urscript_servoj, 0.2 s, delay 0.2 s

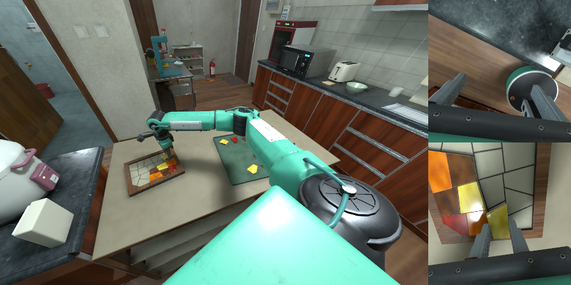R joints 77 30 -84 79 -101 86 -40, 680 -172 875, 0 0 -100, 100 -3 0, 30. L joints 102 78 -92 109 95 -98 31, 498 465 1057, 0 0 -100, 0 -100 0, 110. Torso joints 631. Base. Head -37 42. Camera 122 -49 1429, 59 -45 -67, -61 -79 0
servoj([1.3352, 0.5312, -1.4693, 1.3794, -1.7704, 1.5095, -0.7011]) # right
rq_move(185) # right
servoj([1.7782, 1.3613, -1.6045, 1.9015, 1.6667, -1.7139, 0.5479]) # left
rq_move(0) # left
set_torso([0.631])
set_base([0.000, 0.000, 0.0000])
set_head([-0.6545, 0.7360])

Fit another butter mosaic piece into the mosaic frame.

servoj([1.3228, 0.5320, -1.4744, 1.3790, -1.7787, 1.4963, -0.7006]) # right
rq_move(208) # right
